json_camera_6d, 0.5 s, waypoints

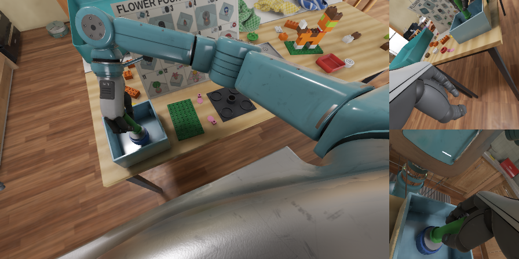R -186 -20 436, -1 46 89, -11 88 -45, 16, tips 15 30 124, 24 61 125, 6 60 125. L -503 160 377, 0 46 89, -44 80 -41, 10, tips 15 -29 124, 15 -64 126, 7 -43 74. Base. Camera 490, 0 -46 -89
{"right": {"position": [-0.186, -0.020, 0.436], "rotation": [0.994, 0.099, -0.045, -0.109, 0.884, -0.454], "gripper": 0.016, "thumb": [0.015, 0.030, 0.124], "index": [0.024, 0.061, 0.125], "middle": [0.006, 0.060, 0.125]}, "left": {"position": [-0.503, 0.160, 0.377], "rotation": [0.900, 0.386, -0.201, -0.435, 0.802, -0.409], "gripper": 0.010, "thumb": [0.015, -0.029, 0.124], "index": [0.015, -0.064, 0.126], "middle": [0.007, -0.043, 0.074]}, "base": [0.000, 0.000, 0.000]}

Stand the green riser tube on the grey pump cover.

{"right": {"position": [-0.187, -0.010, 0.436], "rotation": [0.993, 0.115, 0.016, -0.103, 0.935, -0.338], "gripper": 0.001, "thumb": [0.015, 0.044, 0.120], "index": [0.023, 0.056, 0.124], "middle": [0.006, 0.052, 0.122]}, "left": {"position": [-0.503, 0.160, 0.377], "rotation": [0.900, 0.386, -0.201, -0.435, 0.802, -0.409], "gripper": 0.010, "thumb": [0.015, -0.029, 0.124], "index": [0.016, -0.065, 0.126], "middle": [0.007, -0.043, 0.074]}, "base": [0.000, 0.000, 0.000]}
